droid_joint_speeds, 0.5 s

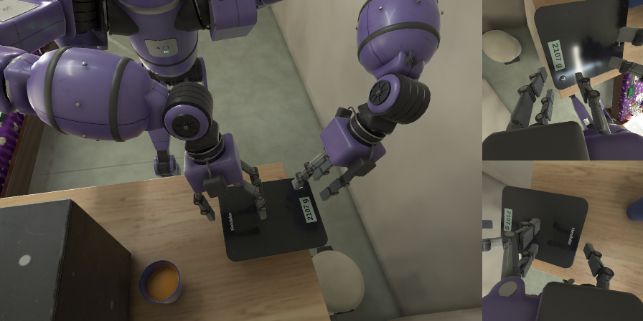R joints 131 44 -90 97 -86 62 -95, 605 129 120, 27 26 -92, 0 -96 -27, 95. L joints -18 132 32 89 144 -64 9, 573 309 123, 5 -34 -94, 0 -94 34, 55. Torso joints 431. Camera 830 75 664, -52 14 -84, 18 98 5

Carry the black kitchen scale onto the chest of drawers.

[-0.05, -0.10, -0.03, -0.04, -0.07, -0.05, 0.06, 0.26, -0.13, 0.02, 0.08, 0.07, -0.04, 0.12, 0.05, 0.57, 0.001]
